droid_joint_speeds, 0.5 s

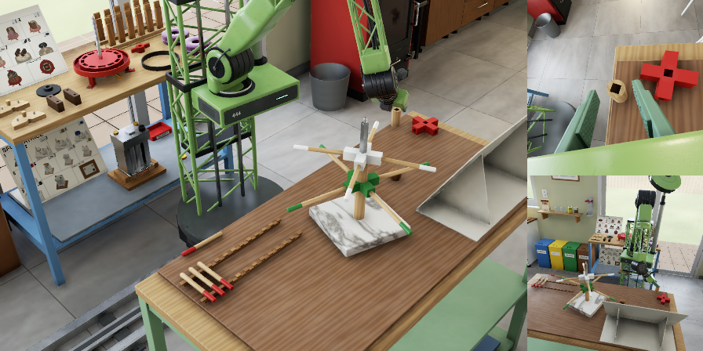R joints -13 36 125 63 51 -156, 606 298 908, -29 65 -71, 91 41 0, 50. Torso joints 588. Base. Camera 1888 -1117 1972, -67 46 -58, 58 81 -4

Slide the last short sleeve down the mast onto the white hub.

[-0.05, 0.12, 0.04, 0.16, -0.08, -0.17, 0.52, 0.000, 0.000, 0.000, 0.000]
